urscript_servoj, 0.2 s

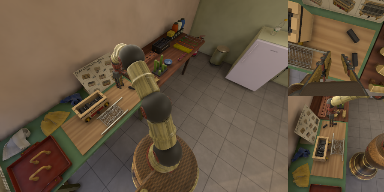R joints 14 35 26 68 5 52 -42, 703 -149 146, -1 7 -100, 42 -90 -7, 34. Torso joints 252. Base. Camera 35 142 953, 43 -38 -82, -66 -76 0
servoj([0.2452, 0.6157, 0.4481, 1.1955, 0.0818, 0.9051, -0.7359])
rq_move(189)
set_torso([0.252])
set_base([0.000, 0.000, 0.0000])

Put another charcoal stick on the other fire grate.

servoj([0.3063, 0.6450, 0.4466, 1.1719, 0.0356, 0.8926, -0.8030])
